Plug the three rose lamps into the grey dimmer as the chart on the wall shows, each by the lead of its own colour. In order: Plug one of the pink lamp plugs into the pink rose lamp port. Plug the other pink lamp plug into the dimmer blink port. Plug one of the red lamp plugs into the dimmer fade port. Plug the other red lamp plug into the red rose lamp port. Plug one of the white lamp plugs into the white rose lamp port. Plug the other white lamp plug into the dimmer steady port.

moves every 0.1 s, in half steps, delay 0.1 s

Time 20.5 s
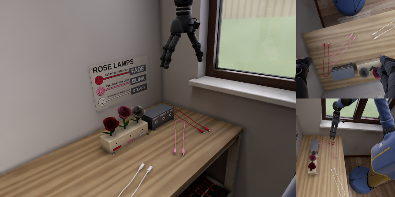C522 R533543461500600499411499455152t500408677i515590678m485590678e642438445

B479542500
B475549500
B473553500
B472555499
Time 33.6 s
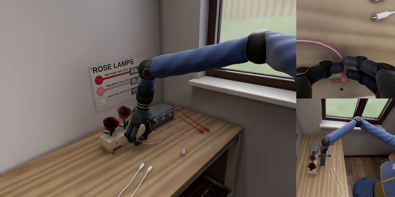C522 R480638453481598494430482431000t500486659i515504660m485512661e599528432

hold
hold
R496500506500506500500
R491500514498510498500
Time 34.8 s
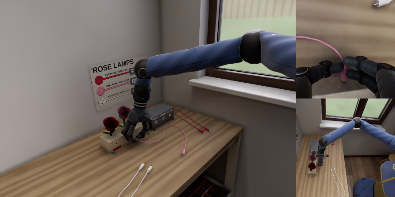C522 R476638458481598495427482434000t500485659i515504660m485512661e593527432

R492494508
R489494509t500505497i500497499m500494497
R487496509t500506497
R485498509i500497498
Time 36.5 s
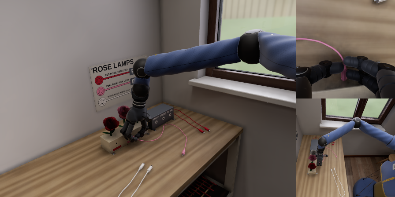C522 R475637459481598495427482434001t500485659i515505659m485512660e592527431

R500498498t500494501m500507501
Rt500498500i500504500m500503500
hold
hold
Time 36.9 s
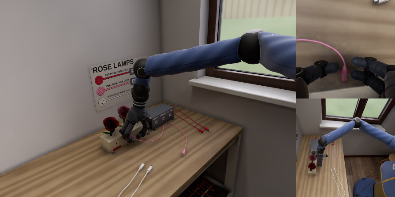C522 R475638459481598495427482434023t500476659i515521660m485522660e592528431

hold
R500494496
R509482490
R519468485504500502500
R531462482515492511500
R539462478529480520500
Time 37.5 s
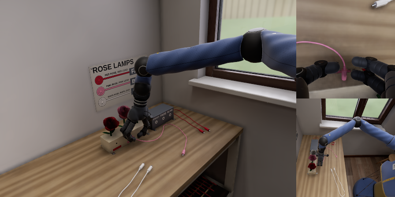C522 R477634458480598496427483434023t500476659i515522660m485522660e596526432

R547466477543470524500e626490503
R549472477553462523500e630494497
R551476477559456517500e625496491
R557482477562452510500e609500488
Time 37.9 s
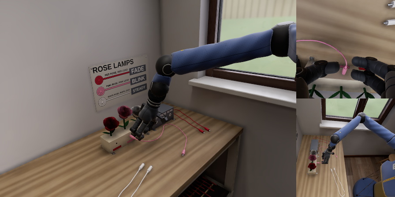C522 R486627454464591519445496416023t500476659i515522660m485522660e622522432

R565484476560448495500
R571486478557446479500
R575494478550444465500
R575498480543444454500e531460488
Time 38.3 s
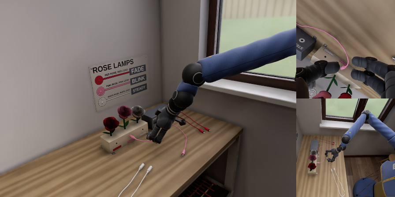C522 R500624450455579542482538409023t500476659i515522660m485522660e641520429

R575504482531442448500e509454490
R571508482519440441500e496450492
R565512486502440438500e482450495
R559518489483442439500e464456498
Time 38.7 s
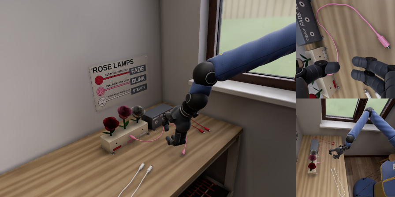C522 R517625446465583543539555426023t500476659i515522660m485522660e645510427

R548522495467442442500e456462501
R542526496459444450500
R532528498460448460500
R526532495468454472500
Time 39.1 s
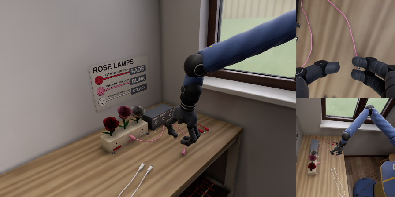C522 R528630444486597519580523445023t500476659i515522660m485522660e637502427

R516532495481470485500
R508526496492486496500
R504516496
hold
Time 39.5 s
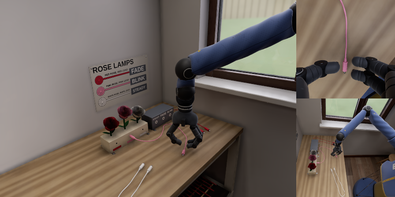C522 R534638443500600498595500469023t500476659i515522660m485522660e630504428

hold
hold
hold
hold
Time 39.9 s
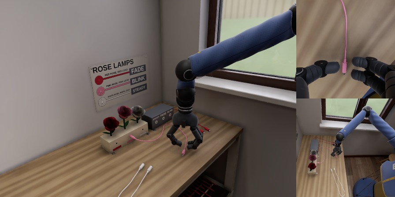C522 R534639443500600498595499469023t500476659i515522660m485522660e630505429

R500496498
hold
R500496498
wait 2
R498514500
R496528502500502500500
R496530500e486518505
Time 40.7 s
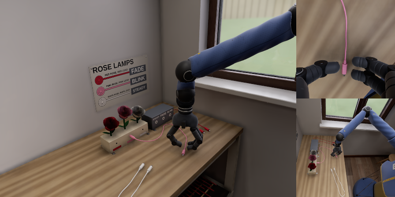C522 R534641443500600498595499469023t500476659i515522660m485522660e630506429

R498524498
R498516498
R500512498
hold
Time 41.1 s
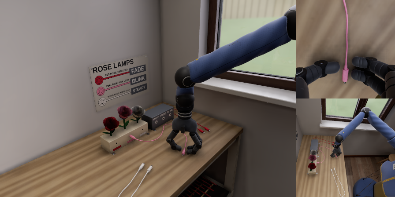C522 R533646444500600497595499468023t500477658i515522659m485522660e628508430

R500504498
Ri500501501
hold
Rt500505501i500497501m500496500
Ri500496501
Rm500496501
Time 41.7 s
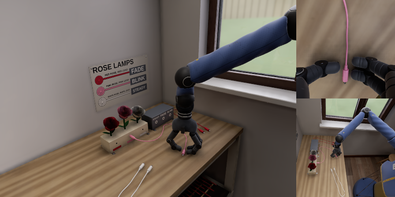C522 R533646444500600498595500468019t500479658i515521659m485521660e628509430

Rt500503501i500496501m500496501
Ri500496501m500495501
Rt500503500i500496501m500495500
Rt500503500i500496501m500495500
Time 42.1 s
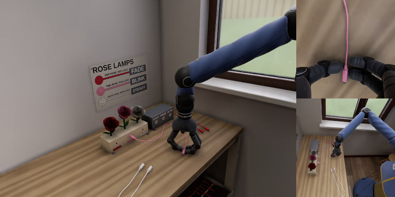C522 R533646444500600498595500468011t500483658i515516660m485516660e628509430

Rt500503500i500496501m500495500
Rt500498501i500496501m500500501
Ri500496501m500501500
Ri500496501
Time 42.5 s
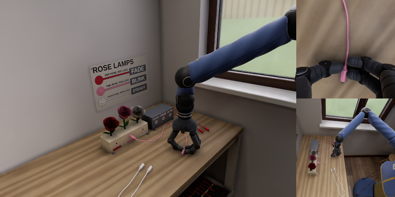C522 R534646444500600498595499468006t500484658i515511660m485513660e628509430

Ri500496500
Ri500496501
Ri500496501
Rt500499501i500496501
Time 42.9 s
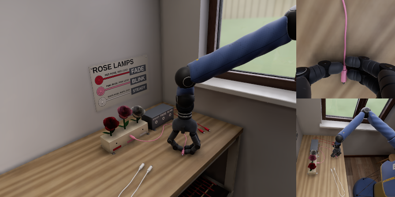C522 R534646444500600498595499468005t500483658i515508659m485513660e628509430

Ri500496501
Rt500502500i500500499m500498500
Rt500505499i500499499m500496499
R498500498t500507497i500498498m500495498
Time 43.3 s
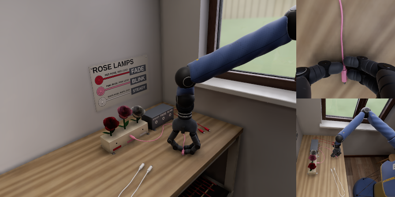C522 R533646444500600498595500468003t500484658i515505659m485513660e628509430

R500482502500504498500
R502460508502510500500i500496499m500495498
R505440520508530506500t500503499i500498500m500496499
R508432535515554513500t500501500i500499500m500497499
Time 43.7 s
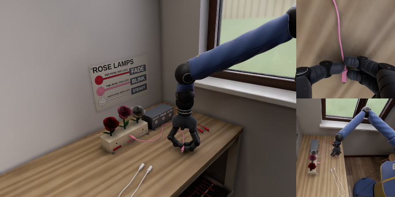C522 R534643445500600498594500465000t500486657i515505659m485513660e629507429

R511436553519572519500t500502500e573490486
R512444565519582523500t500503499i500498499m500496498
R514458575513586523500t500504498i500497498
R511470583505588524500t500505498m500495498
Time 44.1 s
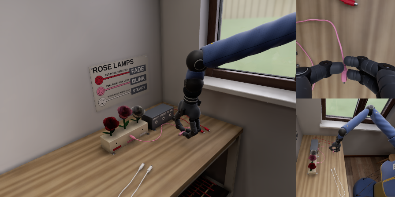C522 R536630456490599513564517425001t500485658i515505660m485513660e643505426

R511482587499588524500t500505497i500496498e524528499
R511492589495588522500t500506497m500494497e510526503
R509502591489586517500i500495498e487532509
R505514590483584513500e463536516
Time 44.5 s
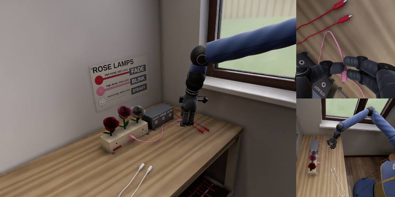C522 R539626479485597522491521403000t500486658i515505660m485513660e649510426

R501524592478580507500e437538520
R495530588476572501500e411540523
R488534577478554497500m500493497e395540522
R480532565482536495500e389538518
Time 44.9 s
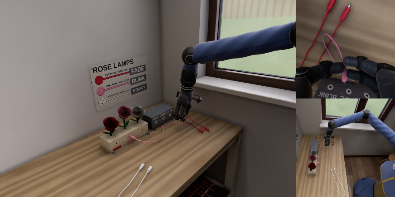C522 R539633499492599511438503421000t500486658i515504660m485513660e636517430

R479522547492518496500e411528511
R480512529
R487502511
R496498502t500505498i500496498m500494498
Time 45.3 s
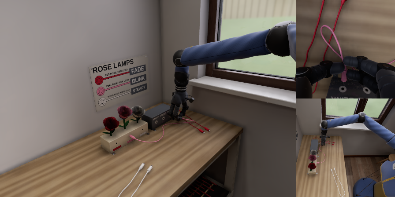C522 R536638508495600505429500429000t500486658i515504660m485512660e619522432

Rt500503499i500498499m500496499
hold
Rm500496498
hold
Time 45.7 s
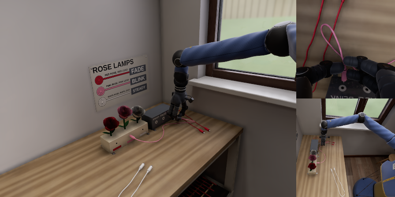C522 R535638508495600506430500429000t500486659i515504660m485513661e618522432

R498496498500502500500
R494498502500506502500
R490498507
R487498509
R488498507
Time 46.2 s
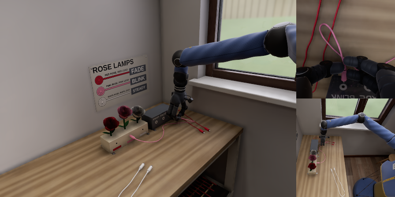C522 R535638509494600506428500431000t500486659i515505660m485513661e617523433

R492498506
R494496504
R496494504
R494494504
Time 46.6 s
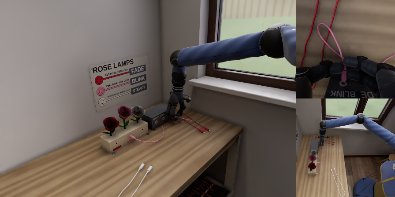C522 R532638511494600506428500431000t500486659i515505660m485513661e614524433

R492494504
R490494505t500504498i500497498
R490494507m500495497
R487496509t500505498i500496498m500494497
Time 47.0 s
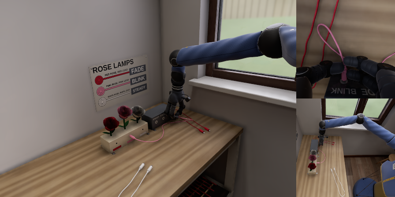C522 R532638513494600506428500431000t500486659i515505660m485512661e612524433

R485496509t500506497i500496498
R486498507502500500500m500493497
R490498503i500496497
R494496500
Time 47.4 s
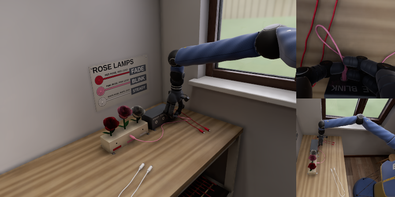C522 R531638514494600506427500431000t500486658i515504660m485512661e610524433

R500496494500500500500
R502496492
hold
Ri500496498
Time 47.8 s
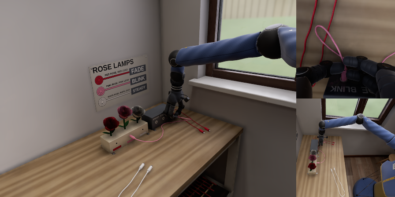C522 R530638513494600507427500431000t500486659i515504660m485512661e611524433

hold
Rm500495497
Rt500504497i500498498m500496498
Rt500499499i500506499m500502499
Rt500492501i500515500m500508500
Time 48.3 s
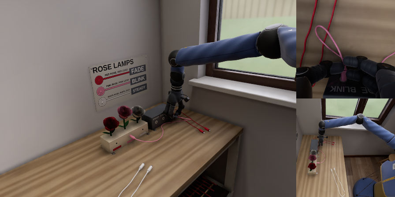C522 R531638513494600506427500431000t500486659i515504660m485512661e611524433

Rt500491502i500516500m500510500
Rt500492500i500513500m500509500
Ri500506500m500504500
Rt500499499
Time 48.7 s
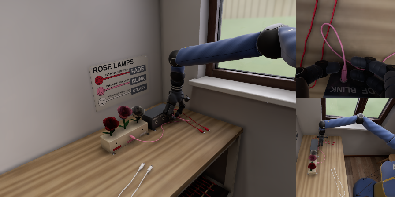C522 R531638513494600506427500431020t500477660i515520660m485521660e611524433

hold
R504488492
R513472485
R521460477506488500500
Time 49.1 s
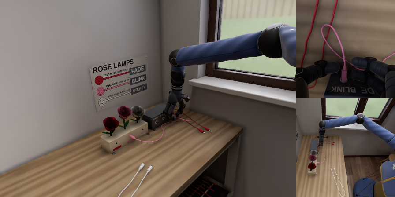C522 R531637513494600506427500431023t500476659i515522660m485522660e612523433

R530458470514468503500
R536460464520448503500e599464488
R536466462522430499500
R534474464522418493500
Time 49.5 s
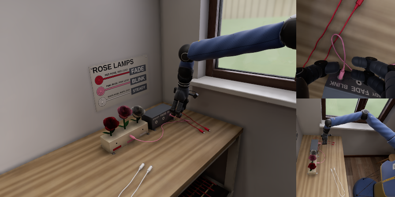C522 R538628506490598516451509414023t500476659i515522660m485522660e629516431

R534482466521414489500
R532486468517414485500e547470485
R532490470511414481500e525466487
R530492472509414478500e513470491
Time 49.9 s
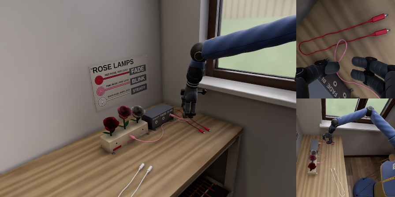C522 R545625500486597522514524404023t500476659i515522660m485522660e644508427

R530496472507414476500e506474492
R530500474505414476500e498474494
R528504474501414476500e486474497
R527508476497414476500e478476499
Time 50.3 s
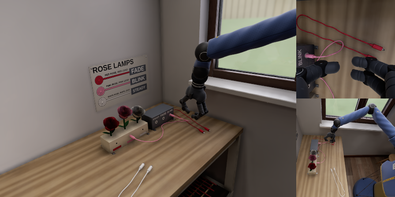C522 R552625494490598519574520435023t500476659i515522660m485522660e647501424

R525512477493414476500e470478500
R523518479489414479500e460484504
R521520481483412481500e450488507
R519526483483420485500e457510512
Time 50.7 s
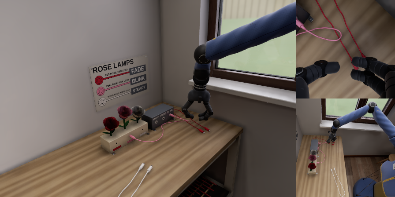C522 R558629489497600508600504495023t500476659i515522660m485522660e642495424

R515530487486430491500e479542517
R513532489490448495500e501560516
R506530492496470498500e505560514
R502522494500488498500e503546510
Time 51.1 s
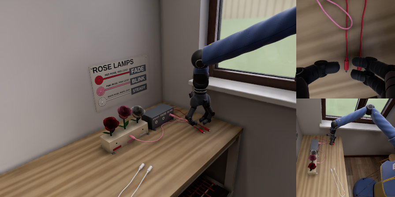C522 R561637486501600498592500540023t500476659i515522660m485522660e638500426

hold
hold
hold
hold
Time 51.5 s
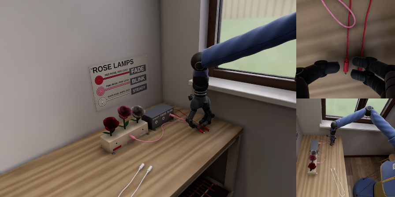C522 R561639486502600499590499543023t500476659i515522660m485522660e639505427

R498512502e500528506
R496524504e499550510
R496528500
R498520498
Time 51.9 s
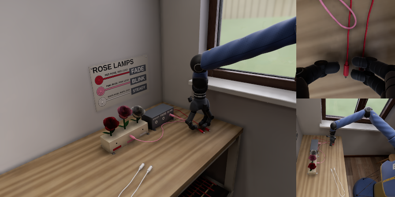C522 R561643487502600498590499543023t500476659i515522660m485522660e639510428

R492508496
R488502491
R485502489
R485502489
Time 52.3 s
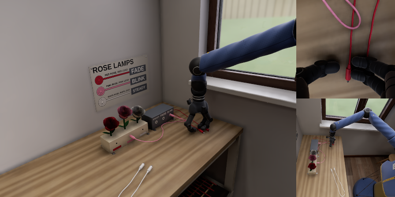C522 R559645486502600499590499543023t500476659i515522660m485522660e638512429

R486508491
R488510491
R492510494
R496510496m500501501
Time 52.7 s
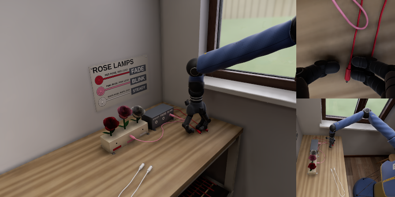C522 R556646485503600499590498543023t500476659i515522660m485521659e635513429

hold
hold
R502506498
Rm500503502
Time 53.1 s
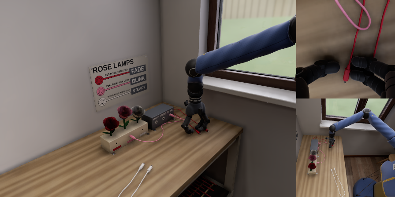C522 R556646485503600499590497543022t500476659i515522660m485520659e634513430

Rt500504500i500496500m500498502
Rt500505500i500495500m500497501
Rm500496501
Rt500503500i500495500m500495500
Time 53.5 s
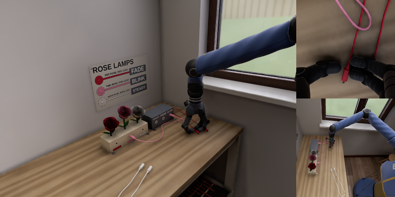C522 R555646485503600499590498543017t500479658i515519660m485518660e634513430

Rt500503501m500495500
Ri500496501m500495500
Rt500503501i500496501m500496501
Rt500503501i500496501m500495501
